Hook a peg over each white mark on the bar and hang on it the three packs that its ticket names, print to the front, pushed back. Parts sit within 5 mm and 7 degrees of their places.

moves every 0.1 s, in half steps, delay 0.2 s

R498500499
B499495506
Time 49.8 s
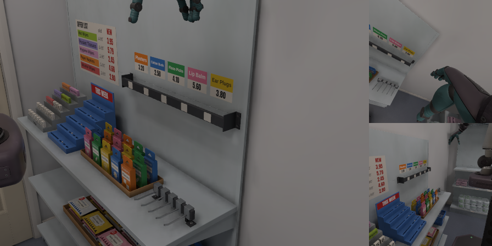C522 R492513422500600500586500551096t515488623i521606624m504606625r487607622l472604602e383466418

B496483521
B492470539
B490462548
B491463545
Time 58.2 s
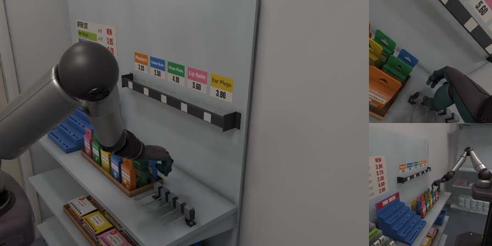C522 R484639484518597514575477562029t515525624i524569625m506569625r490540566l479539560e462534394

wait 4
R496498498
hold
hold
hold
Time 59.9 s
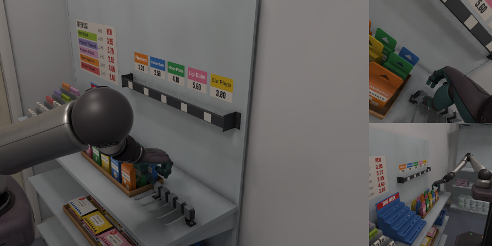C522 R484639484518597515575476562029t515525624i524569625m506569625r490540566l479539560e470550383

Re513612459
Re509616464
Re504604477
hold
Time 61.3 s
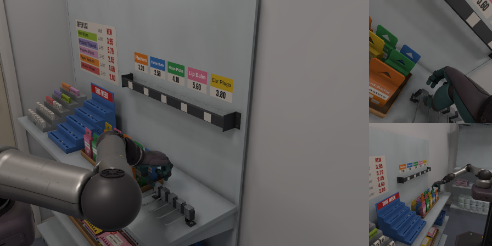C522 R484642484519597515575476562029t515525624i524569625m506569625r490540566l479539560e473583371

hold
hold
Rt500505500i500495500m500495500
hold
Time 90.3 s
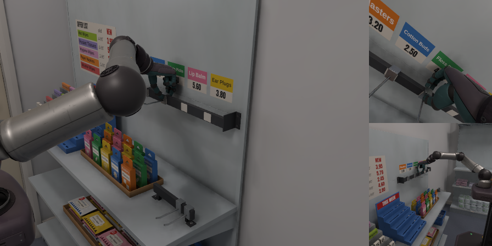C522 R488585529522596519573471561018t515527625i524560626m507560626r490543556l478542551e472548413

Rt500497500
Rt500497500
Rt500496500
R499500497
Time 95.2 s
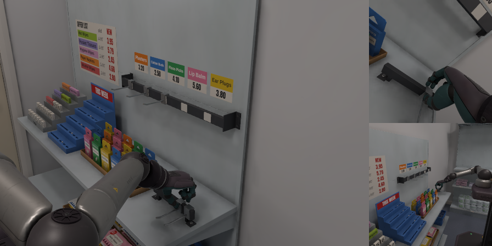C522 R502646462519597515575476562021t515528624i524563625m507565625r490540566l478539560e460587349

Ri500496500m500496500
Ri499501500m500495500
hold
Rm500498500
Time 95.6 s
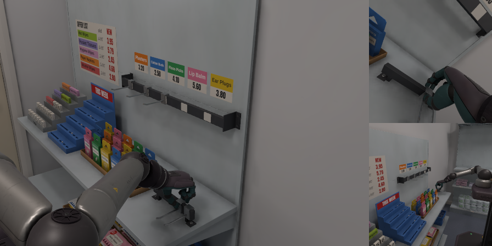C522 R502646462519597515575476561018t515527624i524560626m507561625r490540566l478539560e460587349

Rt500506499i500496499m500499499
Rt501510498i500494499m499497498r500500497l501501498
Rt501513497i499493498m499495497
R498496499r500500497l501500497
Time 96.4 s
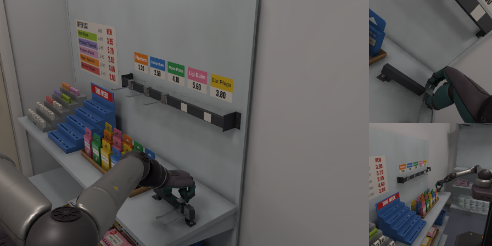C522 R502645462519597515575476562015t515529624i524559625m506559625r490540562l479540556e460586349

R492404532
R489392553r500501497l500501498e522426544
R486384567499500502500e527424558
R486380572t501512497l500500498e524422564
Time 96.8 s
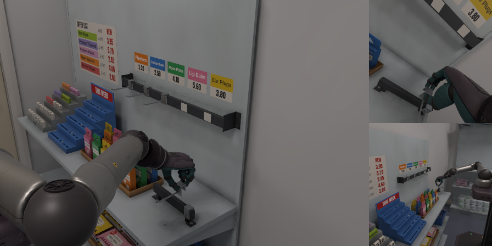C522 R502630465519597515575476561015t515529624i524558625m506559625r490540559l479540554e460575351

R484380571499500502500e521424566
R484380571499500502500r499501499l500501499e517428569
R486380572e513432571
R485380574499500502500e511436575
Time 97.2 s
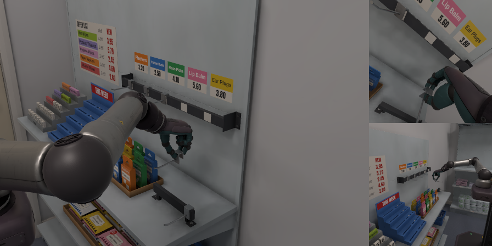C522 R500610477518597514575477561015t515529624i524558625m506559625r490541557l479541552e465562361

R485380574m500496499r500502499e509440576
R489384574499498502500e507446579
R504404580e508458584
R519428581e513472589
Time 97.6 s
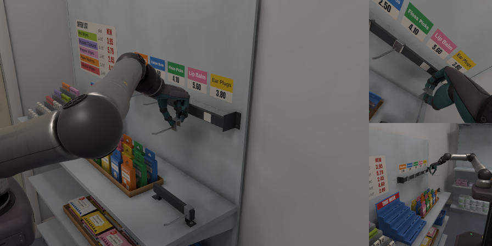C522 R498590490517598513576478562015t515529624i524558625m506559625r490543556l478542551e467551374

R527456572e514488578
R527476554e512496561
R519490531e508500536
R508494514e504500518
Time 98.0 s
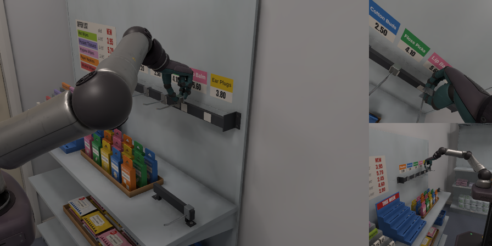C522 R501578504516598513575479562015t515529624i524558625m506559625r490543556l478542551e469545388

Re503502506
hold
hold
hold
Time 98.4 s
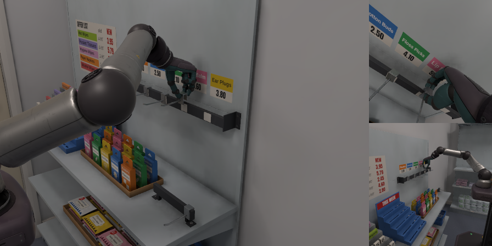C522 R503577507516598513575479562015t515529624i524558625m506559625r490543556l478542551e469545393

hold
hold
hold
R499498497
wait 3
R504502502500502500500
R510504508
R514504512500504500500
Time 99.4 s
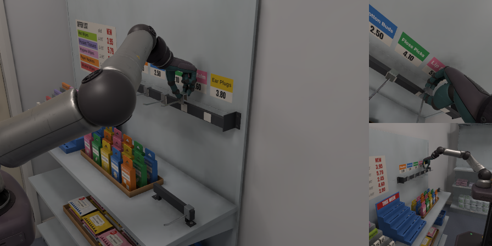C522 R503577507517598513575479562015t515529624i524558625m506559625r490543556l478542551e470545392

R514504512
R508508507
R502514501
R499522497
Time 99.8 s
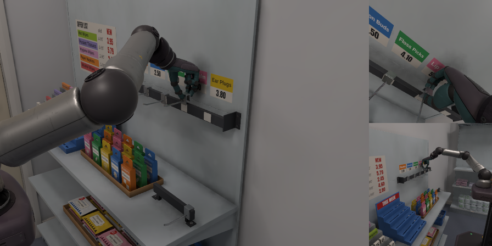C522 R505578509517598513576479561015t515529624i524558625m506559625r490543556l478542551e470545395

R498526499
R498528499e507516499
R496526498t502509498i499495499m500497499
R497518496506500494500t501503500i500498500m500499500
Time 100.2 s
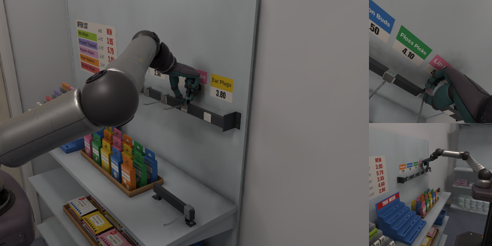C522 R505582509517598513577479561015t515529624i524559625m506559625r490543556l478542551e471546395

R496508495509500489500t500499500i500501500m500501500
R494502494512500486500t500497500i500503500m500503500
R494502494512500486500t500496500i500504500m500504500
hold
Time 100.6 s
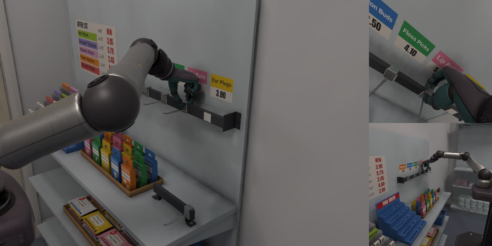C522 R505585508520597516576474560017t515528625i524560626m507560626r490543556l478542551e471548393

R496500498t500497500
R497500501501500498500t499496500
hold
R498500499t499496500i500500499
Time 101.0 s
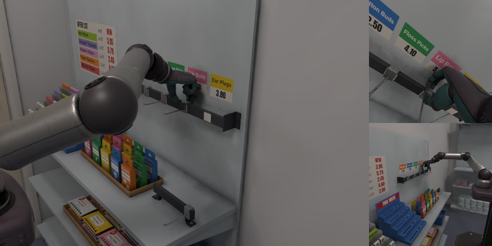C522 R505585508525595520574468559022t515527624i524563626m507564626r490543556l478542551e471548390

Rt500496500
R497490496t500495501
R495474493
R493464476499500502500t500494501i500505501m500505500r500498503l501498502
R488468448496500503500t500502500l500499503e485490457
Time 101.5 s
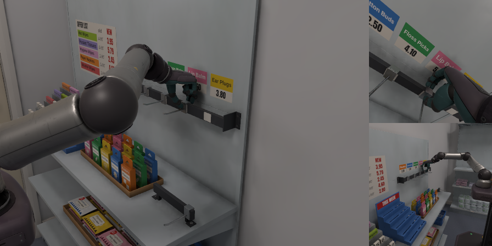C522 R505585508525595520574468559024t515524624i524563625m507564626r490543556l478542551e471548391

R484482418494498506500i500505501r500498507l501498506e480498429
R480492395492498510500t501504500r500500504e472504409
R484514388492498510500r500499503l500500503e469512403
R490544394493498508500r500500502l500500502e473528408
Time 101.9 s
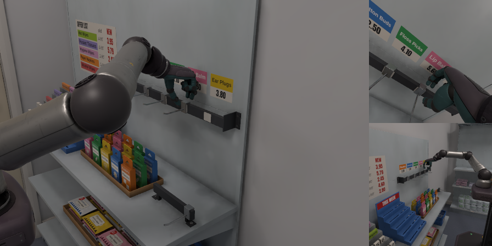C522 R503580501524595519575470559031t514522625i524568626m507568626r490541560l478540554e468546384

R497574409r500500502l500500502e480544416
R504596427r500500502e487552429
R505608437499500502500r500500502e490558440
R508612440e490560444
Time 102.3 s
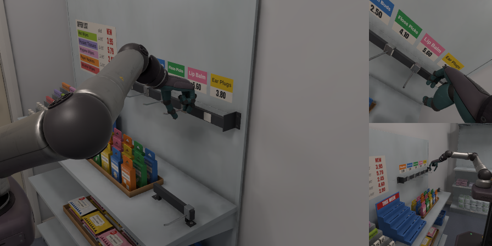C522 R502586483519597515575475561029t515524625i524569626m507569626r490541564l478539558e463550368

R508614440e487564445
R509614441e485566448
R507614442e483570452
R509612443e480572453
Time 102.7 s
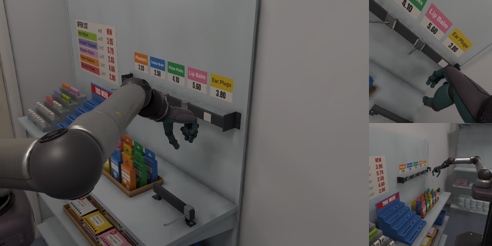C522 R503605472519597515575476561029t515524625i524569626m507569626r490541565l478539559e461560357

R509610443e478576453
R512606445
R513590452
R516568463
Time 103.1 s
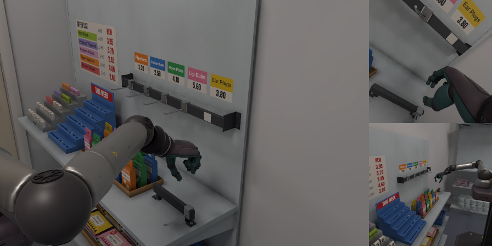C522 R505625462518597515575476561029t515524625i524569626m507569626r490541565l478539559e458573349

R511542476
R507520488
hold
hold
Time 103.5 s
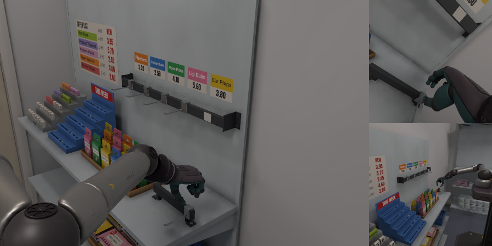C522 R508639455518597515575476561029t515524625i524569626m507569626r490541565l478539559e455581344

hold
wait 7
R498514504
R498528504501500498500
R498538504
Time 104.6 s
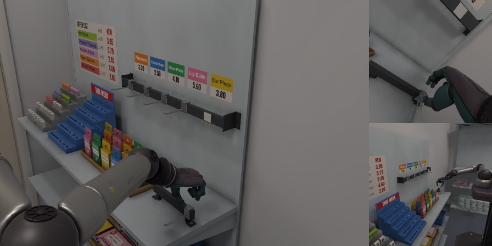C522 R508639454518597515575476561029t515524625i524569626m507569626r490541565l478539559e455582344

R497534501
R498522499
R498512499
hold
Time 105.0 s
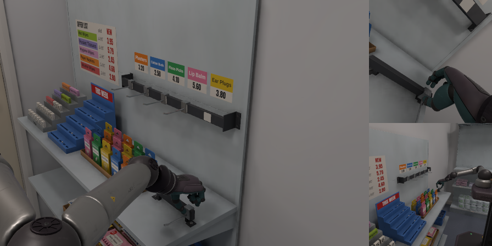C522 R508645455519597515575476561029t515524625i524569626m507569626r490541565l478539559e455587344

Rt500506500i500493500m500494500
hold
Rt500506500i499493500m500494500
Ri499493499m500494499
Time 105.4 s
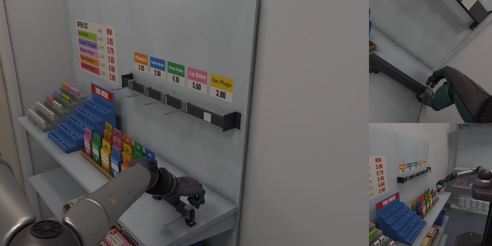C522 R508646455519597515575476561024t515527625i524566626m507566626r490541565l478539559e455588344

Rt500500499i500493499m500494499
Ri500498499m500494499
Rt500507498i500498499m499499499
Rt501513497i499496498m499498498r500500498l501500498
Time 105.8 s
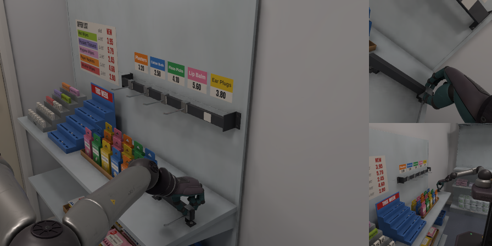C522 R508646455519597515575476561017t515528625i524559626m507560626r490541565l478539559e455588344

R496494500t501516496i499494498m499497498r500500497
R497478501t501514497m500495498l501500497
R499456502r500500497
R499438502r500500497l500500498
R499424506l500500498
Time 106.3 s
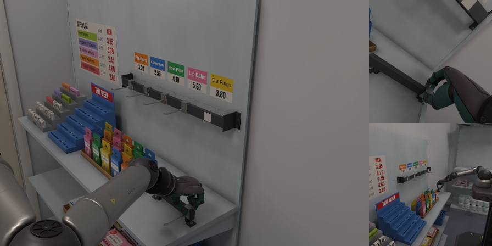C522 R508646455519597515575476561015t515530624i524560625m506560625r490541563l479539557e455587344

R501406519r500500497l500500498
R505392532499500502500e514420528
R506384542r500501497l500501498e516418536
R506378547499498502500e515420543
